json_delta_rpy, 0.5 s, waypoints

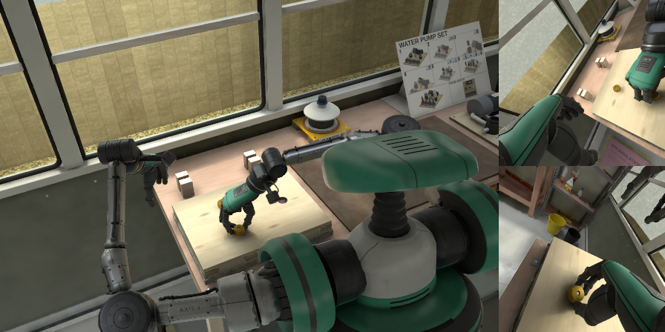R 425 203 69, 0 1 -100, 24 97 1, 17, tips 12 30 123, 25 65 125, 5 59 123, -10 40 58, -21 40 52. L 471 391 229, 0 0 -100, -87 49 0, 70, tips 15 -4 124, 21 -89 126, 4 -90 125, -13 -90 122, -28 -92 108. Base. Camera -435 434 950, 76 -24 -60, -34 -94 -6

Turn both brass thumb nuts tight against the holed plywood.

{"right": {"position": {"x": -0.8, "y": 0.3, "z": -0.3}, "rotation": {"roll": -0.4, "pitch": -0.1, "yaw": -17.3}, "grip": 0.02, "thumb": {"thumb_x": 8.5, "thumb_y": 24.3, "thumb_z": -9.1}, "index": {"index_x": -3.1, "index_y": -15.9, "index_z": -5.0}, "middle": {"middle_x": 0.0, "middle_y": -4.7, "middle_z": -2.4}, "ring": {"ring_x": 0.0, "ring_y": 1.8, "ring_z": -1.8}, "little": {"little_x": -0.1, "little_y": 1.5, "little_z": -1.5}}, "left": {"position": {"x": 0.0, "y": 0.3, "z": 0.0}, "thumb": {"thumb_x": 0.2, "thumb_y": 0.6, "thumb_z": 0.0}, "index": {"index_x": 0.0, "index_y": 0.2, "index_z": 0.0}, "middle": {"middle_x": -0.4, "middle_y": -0.2, "middle_z": 0.3}, "ring": {"ring_x": -0.1, "ring_y": -0.4, "ring_z": 0.0}, "little": {"little_x": -0.1, "little_y": 0.0, "little_z": 0.1}}, "base": {"forward": 0.2, "left": 0.2, "turn_left": 0.0}}
